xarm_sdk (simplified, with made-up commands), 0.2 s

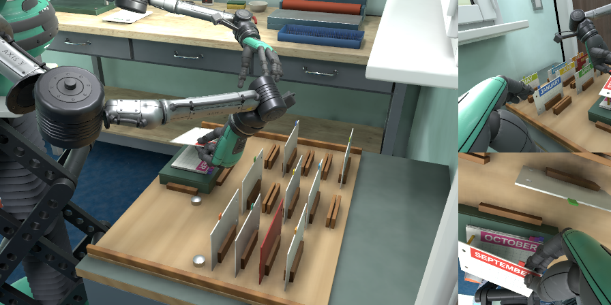R 435 -152 106, -70 66 -26, 8 -29 -95, 0, tips 15 40 124, 24 52 125, 7 52 125, -10 43 56, -22 42 51. L 573 128 137, -14 -61 -78, -55 71 -45, 96, tips 15 12 123, 21 -106 124, 4 -106 125, -13 -107 122, -28 -104 102. Base. Camera 446 -974 580, 5 86 -52, 100 -6 0
right.set_servo_cartesian([434.9, -152.1, 105.5, -105.3, 8.9, 44.2])
right.set_gripper_position(0)
right.move_thumb(15.2, 40.3, 123.9)
right.move_index(23.8, 52.0, 125.2)
right.move_middle(6.7, 51.5, 124.9)
right.move_ring(-10.5, 42.6, 55.6)
right.move_little(-22.0, 41.6, 50.8)
left.set_servo_cartesian([573.2, 128.5, 136.7, -150.0, -25.6, -156.3])
left.set_gripper_position(850)
left.move_thumb(15.1, 12.0, 123.1)
left.move_index(21.1, -105.7, 124.2)
left.move_middle(4.0, -106.2, 125.3)
left.move_ring(-12.5, -106.9, 121.6)
left.move_little(-28.1, -104.4, 102.2)
base.move(0.0, 0.0, 0.0)

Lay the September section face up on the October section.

right.set_servo_cartesian([435.2, -152.2, 98.7, -105.3, 8.9, 44.2])
right.set_gripper_position(1)
right.move_thumb(17.8, 61.6, 114.5)
right.move_index(20.6, 41.1, 120.2)
right.move_middle(5.5, 41.3, 119.1)
right.move_ring(-10.7, 42.8, 55.3)
right.move_little(-21.3, 40.8, 51.4)
left.set_servo_cartesian([573.2, 128.6, 136.7, -150.0, -25.6, -156.3])
